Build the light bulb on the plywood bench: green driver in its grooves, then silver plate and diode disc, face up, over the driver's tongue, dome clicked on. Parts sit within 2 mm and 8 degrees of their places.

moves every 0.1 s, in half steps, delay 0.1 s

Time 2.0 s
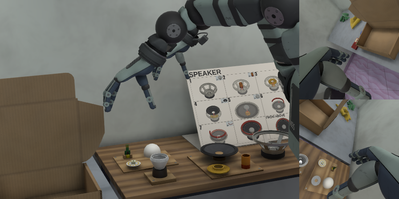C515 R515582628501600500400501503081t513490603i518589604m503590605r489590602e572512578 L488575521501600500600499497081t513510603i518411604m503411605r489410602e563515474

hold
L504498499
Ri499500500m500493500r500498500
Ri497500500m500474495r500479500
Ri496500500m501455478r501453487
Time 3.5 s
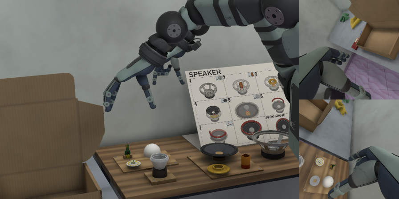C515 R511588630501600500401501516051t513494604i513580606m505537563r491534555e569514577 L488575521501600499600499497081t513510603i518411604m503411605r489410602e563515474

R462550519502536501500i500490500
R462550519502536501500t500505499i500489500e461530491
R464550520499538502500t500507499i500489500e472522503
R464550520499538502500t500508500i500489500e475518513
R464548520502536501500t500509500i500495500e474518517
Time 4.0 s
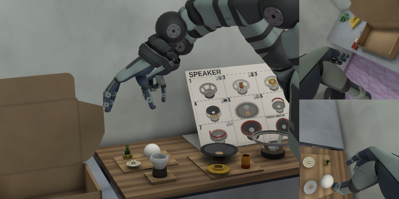C515 R500602636500600499413501550030t513507605i513564606m505537563r491534555e558522575 L488575521501600499600499497081t513510603i518411604m503411605r489410602e563515474

R462548519502536501500t500509500i500495500e467528512
R462550519500536500500t500510500
R462550519500538500500t500500499i500497499
R462548519502538501500t501515496i502482495m500500498r500500499
R463550517502536501500t500502500i500499500m500500499r500499500
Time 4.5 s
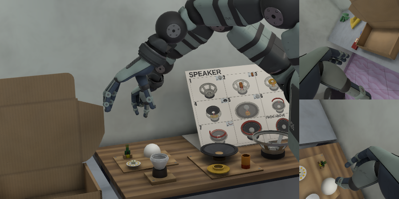C515 R489616642501600499436501577017t513517605i513557605m505537563r491534555e549530578 L488575521501600500600499497081t513510603i518411604m503411605r489410602e563516474

R465550518499536502500t500505500i500498500
R465550518499536502500t501520493i502485493m500500499r500500499
R467556517502532501500t499499501i499504501m500500501r500501500
R475560513502526501500t499496501i499508502
R487552508500514500500t499489503r500500501
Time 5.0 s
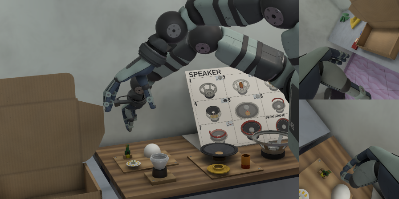C515 R479631647500600500464500593000t513530603i514547603m505537562r491534555e538545583 L488575521501600499600499497081t513510603i518411604m503411605r489410602e563515474

R497538501500504500500
R503518499
hold
hold
hold
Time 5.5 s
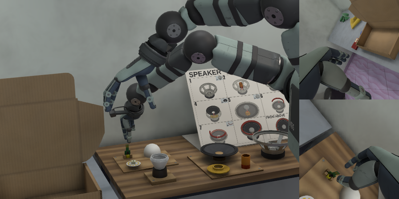C515 R478638648500600500468500595012t512522604i513557605m505537563r491534556e535552585 L489575521501600499600499497081t513510603i518411604m503411605r489410602e563515474

hold
hold
R503496499
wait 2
Rt500501500i500499500
R503504499t500505500i500496500
R503510499t500506500i500495500
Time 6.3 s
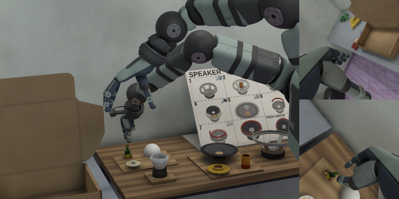C515 R478638648500600500468500595012t512522604i513556605m505537563r491534556e535552585 L488575521501600499600499497081t513510603i518411604m503411605r489410602e563515474

R501516498i500495500
R501518498t500505500i500494500
R501516498499498502500t500504500i501494500
R503514499t500504500i501494500
R504512499500500500500t500505500i501494500
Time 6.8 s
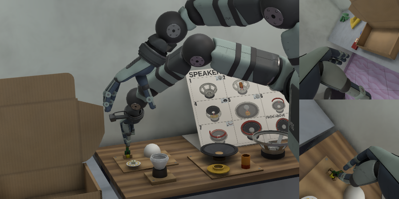C515 R477643648500600500467500595001t513529605i513549606m505537563r491534556e534555586 L488575521501600499600499497081t513510603i518411604m503411605r489410602e563515474

R503508499t500505500i501495499
Rt500505500
Rt500502499i500496499
Rt501506497i501492497m500500498r500500498
Rm500500497
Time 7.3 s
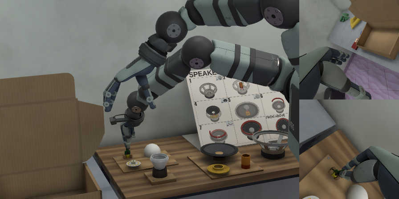C515 R477645648500600500467500595000t513533605i514545606m505537563r491534556e533556586 L488575521501600499600499497081t513510603i518411604m503411605r489410602e563515474

R503494499t501507498i502491497r500500497
R503474499m500500497
R503450497i501493498m500500497r500500498
R504428495r500500498
R509416490499498502500m500500497r500500498
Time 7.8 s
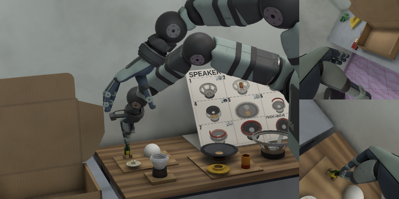C515 R477640648500600500467500595000t513533605i515543606m505537558r491534552e535552585 L488575521501600499600499497081t513510603i518411604m503411605r489410602e563515474

R521418475497494503500e529444469
R535430457496492505500r500501498e537442457
R547454440494488506500e546438462
R557478428491484508500e552434477
R560492425491484510500e557434493
